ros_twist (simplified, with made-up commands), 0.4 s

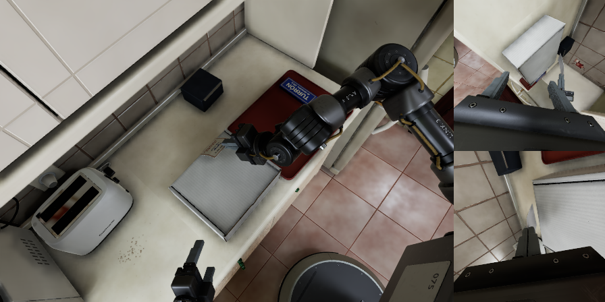R 665 -107 195, 78 14 -61, -62 3 -79, 0. L 523 171 181, 35 -72 -60, 54 -37 75, 80. Base. Camera 399 145 908, 32 -29 -90, -79 -61 -8

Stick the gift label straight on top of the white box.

right_twist: {linear: {x: -0.106, y: 0.101, z: -0.010}, angular: {x: 0.00, y: 0.00, z: -0.03}}
right_gripper: {position: 0.000}
left_twist: {linear: {x: 0.000, y: 0.000, z: 0.000}, angular: {x: 0.00, y: 0.00, z: 0.00}}
left_gripper: {position: 0.080}
cmd_vel: {linear: {x: 0.000, y: 0.000}, angular: {z: 0.000}}
